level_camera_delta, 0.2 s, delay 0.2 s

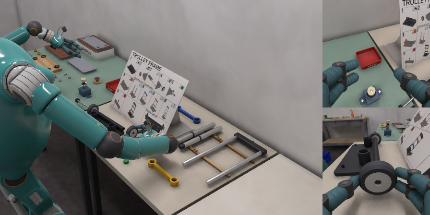R -129 1018 1470, -66 26 71, 73 0 68, 52, tips 0 -33 145, 12 36 146, -12 35 147. L -418 821 1888, 80 59 13, 17 -2 -99, 55, tips 0 36 146, 12 -36 147, -12 -35 147. Base. Camera 1823, 0 52 86, 100 1 0

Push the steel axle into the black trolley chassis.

R500500500500500500485t500517496i500489499m500483497 L478588464501531495486t500492500i500508500m500508500
